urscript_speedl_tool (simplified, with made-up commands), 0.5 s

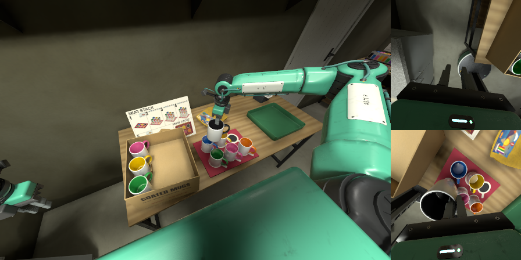R 117 479 490, 0 100 1, 38 -1 93, 6. L -507 486 97, 0 100 0, 92 0 38, 26. Base. Head -22 48. Camera 797, 0 74 67, 100 0 0

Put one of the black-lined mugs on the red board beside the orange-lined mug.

right: speedl(in_tool([-0.113, 0.188, 0.090, 0.00, 0.00, 0.60]), a=5)
right: rq_move(255)
left: speedl(in_tool([0.000, 0.001, 0.000, 0.00, 0.00, 0.00]), a=5)
left: rq_move(196)
set_base([0.000, 0.000, 0.000])
set_head([0.00, 0.00])
